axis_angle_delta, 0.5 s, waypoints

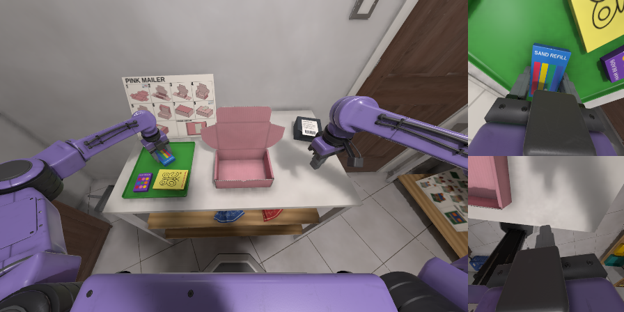R 431 -278 172, 0 0 -100, 35 -94 0, 0. L 591 340 18, 0 0 -100, -72 69 0, 58. Base. Head 0 52. Camera 125 0 609, 61 0 -79, 0 -100 0

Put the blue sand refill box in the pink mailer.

right position: 0.0 0.0 0.1
left position: 0.0 0.0 4.2; rotation: -0.30 -0.88 0.37 0.2; gripper: 5.2
base: 0.0 0.0 -0.1
